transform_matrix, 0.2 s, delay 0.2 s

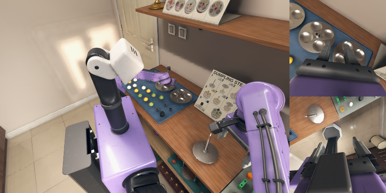R 369 -209 398, 0 0 -100, 0 -100 0, 94. L 526 515 118, 55 47 -69, 65 -76 0, 44. Base. Camera 67 -373 863, 18 73 -66, 94 -32 -10
right matrix: 1.000 0.001 0.001 0.369 0.001 -1.000 0.002 -0.209 0.001 -0.002 -1.000 0.398; gripper: 0.094
left matrix: 0.524 0.648 0.554 0.526 0.447 -0.762 0.469 0.515 0.725 0.002 -0.688 0.118; gripper: 0.044
base: 0.000 0.000 0.000

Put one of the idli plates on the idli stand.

right matrix: 1.000 0.002 0.001 0.369 0.002 -1.000 0.001 -0.209 0.001 -0.001 -1.000 0.398
left matrix: 0.430 0.775 0.464 0.513 0.522 -0.632 0.573 0.637 0.737 -0.004 -0.676 0.111
